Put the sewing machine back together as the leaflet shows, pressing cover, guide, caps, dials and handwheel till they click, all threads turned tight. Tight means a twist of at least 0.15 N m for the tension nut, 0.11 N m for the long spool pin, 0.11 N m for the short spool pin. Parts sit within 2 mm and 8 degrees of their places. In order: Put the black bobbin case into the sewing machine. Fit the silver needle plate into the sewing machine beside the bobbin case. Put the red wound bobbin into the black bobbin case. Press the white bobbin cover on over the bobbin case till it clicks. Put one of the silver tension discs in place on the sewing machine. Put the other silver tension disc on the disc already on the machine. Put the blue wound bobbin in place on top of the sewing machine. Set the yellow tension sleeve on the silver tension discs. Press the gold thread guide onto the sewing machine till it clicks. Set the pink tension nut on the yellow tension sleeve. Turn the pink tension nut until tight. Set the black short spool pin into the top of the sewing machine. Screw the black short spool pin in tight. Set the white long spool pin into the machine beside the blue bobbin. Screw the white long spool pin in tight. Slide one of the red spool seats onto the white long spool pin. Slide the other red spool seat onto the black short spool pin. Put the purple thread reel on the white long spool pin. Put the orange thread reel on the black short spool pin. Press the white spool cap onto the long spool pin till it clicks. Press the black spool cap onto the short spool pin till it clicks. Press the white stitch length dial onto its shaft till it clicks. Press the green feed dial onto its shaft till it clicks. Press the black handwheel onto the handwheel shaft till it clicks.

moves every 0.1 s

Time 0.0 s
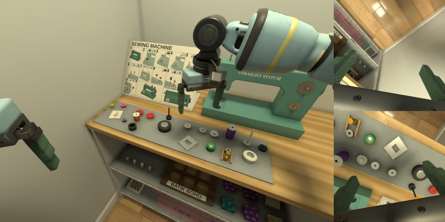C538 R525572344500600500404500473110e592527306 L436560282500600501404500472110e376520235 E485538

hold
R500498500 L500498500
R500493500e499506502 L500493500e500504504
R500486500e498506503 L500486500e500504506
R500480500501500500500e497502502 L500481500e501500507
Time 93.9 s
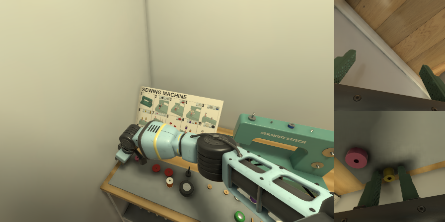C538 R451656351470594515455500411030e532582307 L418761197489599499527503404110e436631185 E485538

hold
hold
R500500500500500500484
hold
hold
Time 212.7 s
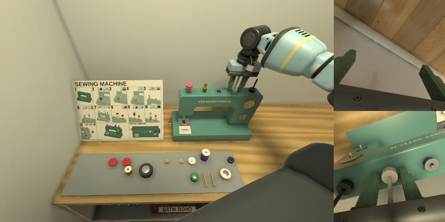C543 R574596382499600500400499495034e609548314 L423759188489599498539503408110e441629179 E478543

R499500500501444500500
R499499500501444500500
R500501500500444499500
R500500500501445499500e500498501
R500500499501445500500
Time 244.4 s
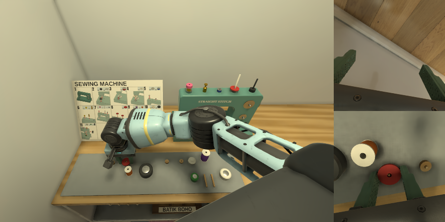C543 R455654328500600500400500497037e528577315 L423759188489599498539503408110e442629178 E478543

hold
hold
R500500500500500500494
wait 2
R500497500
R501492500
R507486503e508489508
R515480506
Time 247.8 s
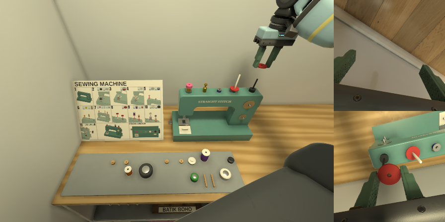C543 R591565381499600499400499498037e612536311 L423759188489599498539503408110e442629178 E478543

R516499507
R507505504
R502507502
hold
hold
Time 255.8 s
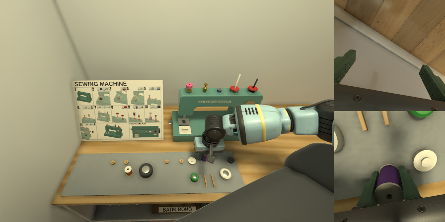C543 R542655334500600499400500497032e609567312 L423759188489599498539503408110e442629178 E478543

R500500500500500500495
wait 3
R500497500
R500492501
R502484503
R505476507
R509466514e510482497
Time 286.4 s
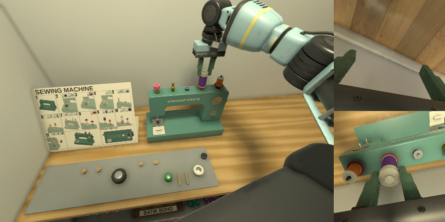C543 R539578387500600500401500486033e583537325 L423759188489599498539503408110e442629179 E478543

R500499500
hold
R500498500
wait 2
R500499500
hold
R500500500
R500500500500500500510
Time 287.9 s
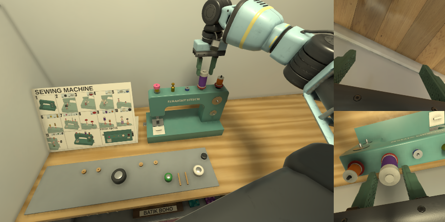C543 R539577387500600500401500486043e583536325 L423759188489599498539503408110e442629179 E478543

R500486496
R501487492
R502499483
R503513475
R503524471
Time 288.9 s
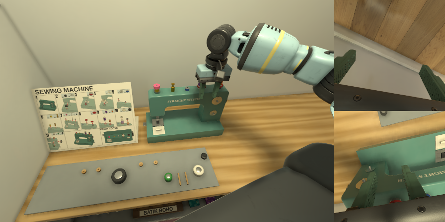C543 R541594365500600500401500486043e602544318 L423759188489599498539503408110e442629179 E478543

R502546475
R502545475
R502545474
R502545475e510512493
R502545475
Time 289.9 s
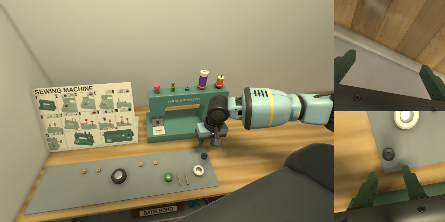C543 R543640339500600500401500486043e611561312 L423759188489599498539503408110e442629178 E478543

R501517490
R500510494
R500505498
R500502499500500499500
R500500500
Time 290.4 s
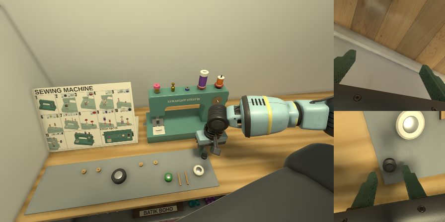C543 R543646336500600500401500486043e611563311 L423759188489599498539503408110e442629178 E478543

hold
hold
R500503500
R500507500
R500512500500500501500e497501502
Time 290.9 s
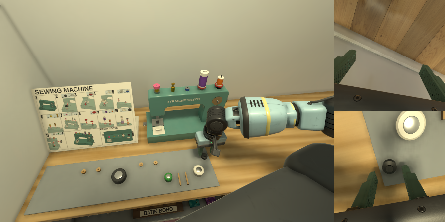C543 R543648336500600500401500486043e610563311 L423759188489599498539503408110e442629178 E478543

R500515501
R500516501
R500515500
R500510500
R500506500
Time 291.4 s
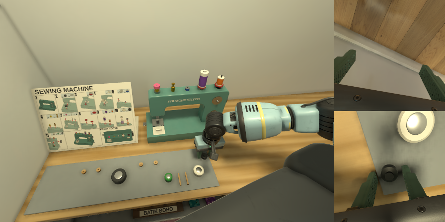C543 R543654336499600500401499486043e609565312 L423759188489599498539503408110e442629178 E478543

hold
hold
hold
R500500500500500500475
hold
hold
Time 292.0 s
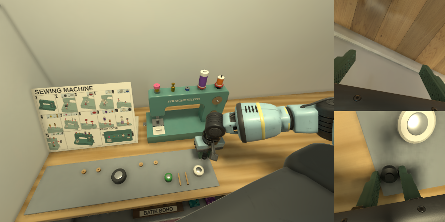C543 R543655336500600500401500486027e608566312 L423759188489599498539503408110e442629178 E478543

hold
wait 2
R500497500
R500493500
R501485503
R502478507
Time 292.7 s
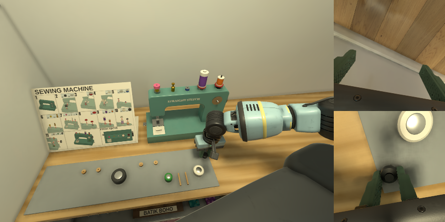C543 R543652336500600500401500486026e609565312 L423759188489599498539503408110e442629178 E478543

R504469515
R506463521
R508459525
R508457526
R508456527e500482502
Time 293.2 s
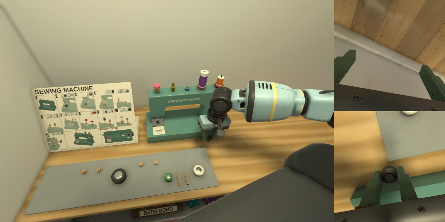C543 R546632347499600500401499486026e612557311 L423759188489599498539503408110e442629178 E478543

R508456528e497482504
R508456528
R509457527
R509455527
R508456527500500499500
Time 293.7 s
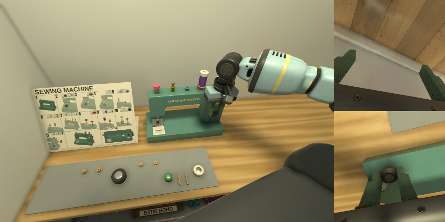C543 R551608362499600500401499486026e610549313 L423759188489599498539503408110e442629178 E478543

R507456528
R508456528e486483509
R508456528e485481508
R508456527
R508457527
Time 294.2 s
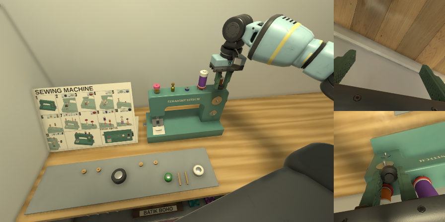C543 R555585378500600499401500486026e602541318 L423759188489599498539503408110e441629179 E478543

R508458527
R507464524
R506473519
R504487513
R502497508
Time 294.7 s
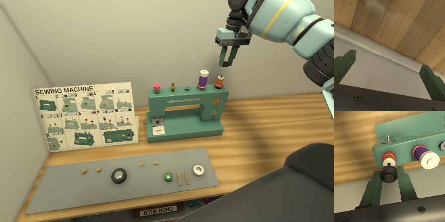C543 R558568389500600499401500486026e591534322 L423759188489599498539503408110e441629179 E478543

R501505504
R501506502
R501504500
hold
hold
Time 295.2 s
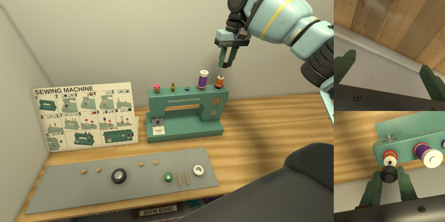C543 R559570390500600500401500486026e591534323 L423759188489599498539503408110e441629179 E478543

hold
R499504500
R499508500
R500514501
R500517501
R500518500
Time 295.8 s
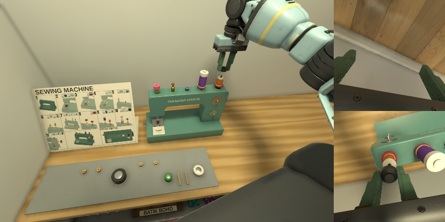C543 R558576390500600500401500486026e592537323 L423759188489599498539503408110e441629179 E478543

R499515500500500501500e504503499
R499512500
R500508500
R500508500
R500509500
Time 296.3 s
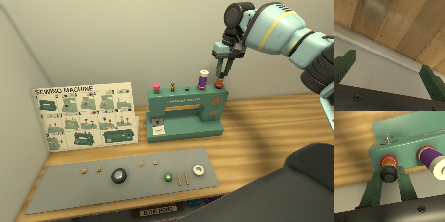C543 R558582390499600500401499486026e593539322 L423759188489599498539503408110e441629179 E478543

R500511500
R500513500
R500516500
R499517500
R499518500
hold
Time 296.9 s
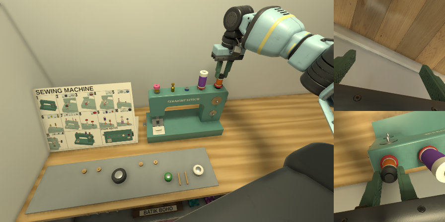C543 R558583391499600501401499486026e593540323 L423759188489599498539503408110e441629180 E478543

hold
R500513500
R499508500
R499504500
R499500500
R499499500
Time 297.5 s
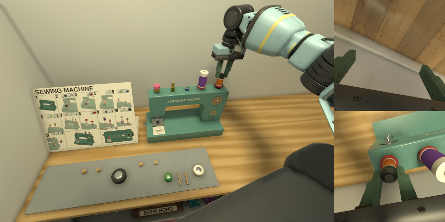C543 R558582390500600500401500486026e593540322 L423759188489599498539503408110e442629179 E478543

hold
hold
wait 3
R499500500
R499500500500500500511
hold
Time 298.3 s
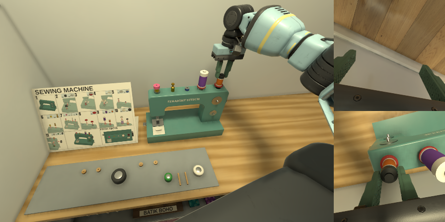C543 R558582390500600500401500486035e593540322 L423759188489599498539503408110e441629179 E478543

hold
hold
R501500500
R500495500
R500488499
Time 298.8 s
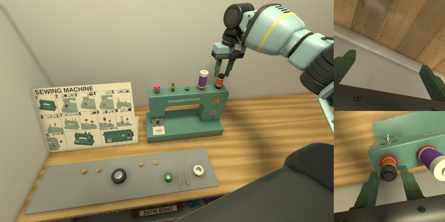C543 R558581390500600500401500486037e593539322 L423759188489599498539503408110e441629179 E478543

R498485493
R495488486500500500520
R491500474
R488512463e527506488
R486522457e527508487
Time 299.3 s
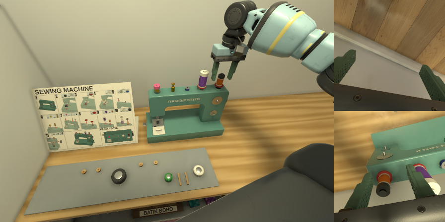C543 R554580377500600500401500486057e600538319 L423759188489599498539502408110e442629178 E478543

R485527456
R485532459
R486538462499500500500
R487540464
R488541465
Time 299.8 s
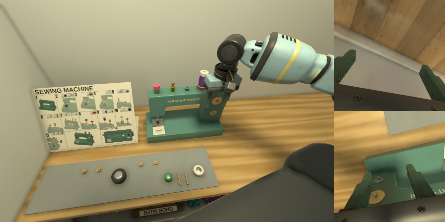C543 R546599356500600500401500486057e610546313 L423759188489599498539503408110e442629178 E478543

R488542465
R488542466e504511497
R488542467e502510498
R488541466
R488541466500500500500
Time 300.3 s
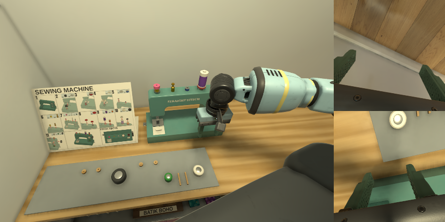C543 R540621338500600500401500486057e612553312 L423759188489599498539503408110e442629179 E478543

R488542466
R488540467
R489538468
R491532473
R493525479e491510504
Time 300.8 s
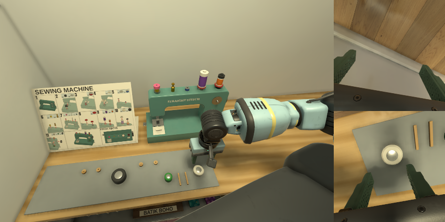C543 R535641321500600500401500486057e608562313 L423759188489599498539503408110e442629179 E478543

R495517486e494506503
R497510492
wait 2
R500500500
hold
R500501500
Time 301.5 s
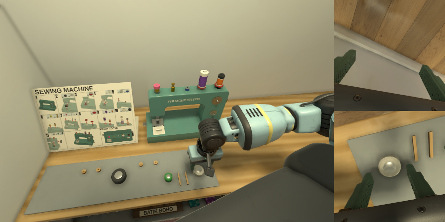C543 R534644318500600500401500486057e606564314 L423759188489599498539503408110e442629178 E478543

R500503500
R500507501
R500513501
R500517500
R499518500
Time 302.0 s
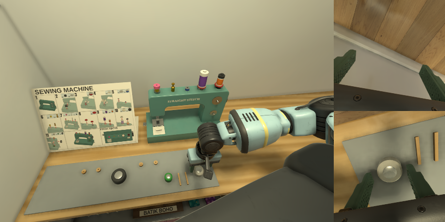C543 R534650318500600500401500486057e605566314 L423759188489599498539503408110e442629178 E478543

R499516500
R500511500
R500505500
R500502500
hold
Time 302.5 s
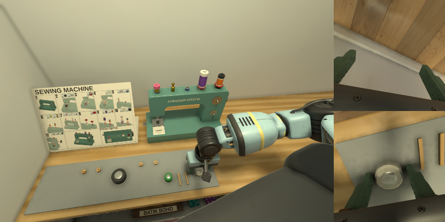C543 R533654318500600500401500486057e604569314 L423759188489599498539503408110e442629178 E478543

hold
R500500500500500500477
hold
hold
hold
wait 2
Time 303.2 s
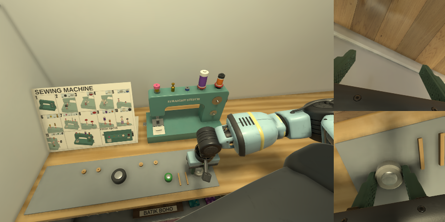C543 R533654318500600500401500486042e604569314 L423759188489599498539503408110e442629178 E478543

R500497500
R501493500501500500500
R503487504504499500500
R505483509508498500500
R510480516516497499500
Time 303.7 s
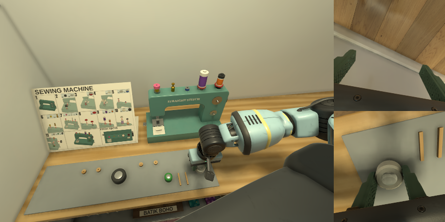C543 R535648321500600509401501484042e607567313 L423759188489599498539503408110e442629178 E478543

R515478522523497499500
R518477526527496499500e518490489
R519475528529495499500e519491487
R518474528530495499500e519495486
R518474527530495499500e518497484
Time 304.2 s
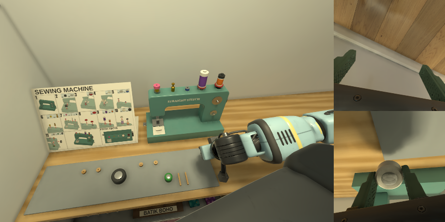C543 R545635335499583556403513479042e616562307 L423759188489599498539502408110e442629178 E478543

R518473527530495499500
R518471527530495499500
R518472526530495499500
R518470526531495499500
R518470525531495499500
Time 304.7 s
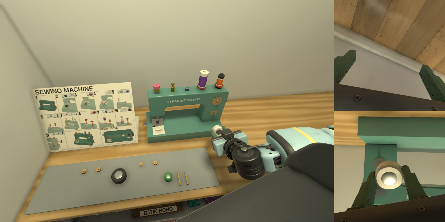C543 R554620349493541591405526481042e625561298 L423759188489599498539503408110e441629179 E478543

R517471524530495499500
R515473522527495499500
R512477520522496499500
R508484518516498499500
R504490517510499500500
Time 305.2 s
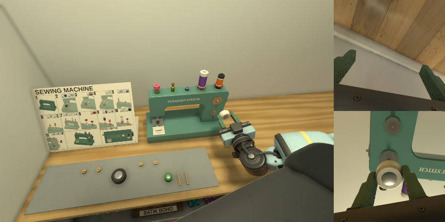C543 R561609360486502599407534486042e629561294 L423759188489599498539503408110e441629179 E478543

R501495513504499500500
R499498509
hold
hold
hold
hold
